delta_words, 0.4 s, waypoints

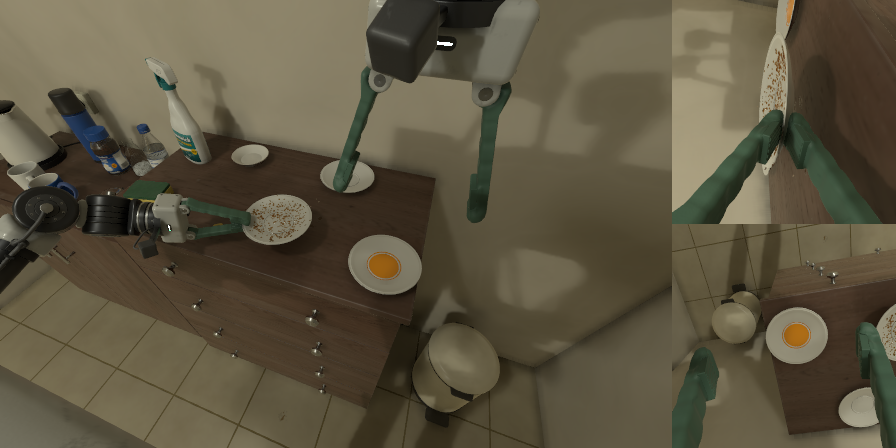R 74 191 227, 0 100 0, -94 0 33, 124. L -194 435 415, 97 21 15, -21 98 -3, 1. Camera 1446, 0 73 68, 100 0 0

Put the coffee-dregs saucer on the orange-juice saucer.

R right 0 L right 148 up 8 near 42 cw 12 close 1
